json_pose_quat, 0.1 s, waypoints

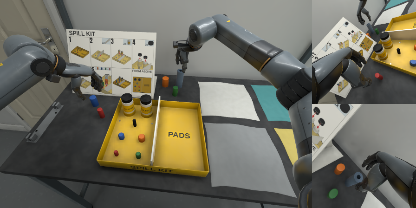R 732 -267 128, 0 0 -100, 100 -5 0, 56, tips 17 10 124, 27 83 125, 6 83 125, -16 83 121. L 595 141 146, 0 0 -100, -65 76 0, 47, tips 17 -15 123, 26 -78 125, 6 -78 124, -15 -79 121. Base. Head -11 46. Camera 129 -16 516, 68 -14 -72, -20 -98 0
{"right": {"position": [0.732, -0.267, 0.128], "rotation": [0.001, 0.724, 0.690, -0.001], "gripper": 0.056, "thumb": [0.017, 0.010, 0.124], "index": [0.027, 0.083, 0.125], "middle": [0.006, 0.083, 0.125], "ring": [-0.016, 0.083, 0.121]}, "left": {"position": [0.595, 0.141, 0.146], "rotation": [0.000, -0.347, 0.938, -0.002], "gripper": 0.047, "thumb": [0.017, -0.015, 0.123], "index": [0.026, -0.078, 0.125], "middle": [0.006, -0.078, 0.124], "ring": [-0.015, -0.079, 0.121]}, "base": [0.000, 0.000, 0.000], "head": [-0.201, 0.798]}

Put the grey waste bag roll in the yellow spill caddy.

{"right": {"position": [0.732, -0.266, 0.119], "gripper": 0.050, "thumb": [0.017, 0.012, 0.124], "index": [0.027, 0.081, 0.125], "middle": [0.006, 0.082, 0.125], "ring": [-0.016, 0.082, 0.121]}, "left": {"position": [0.594, 0.142, 0.146], "middle": [0.006, -0.077, 0.124], "ring": [-0.016, -0.079, 0.121]}, "base": [0.000, 0.000, 0.001], "head": [-0.193, 0.799]}
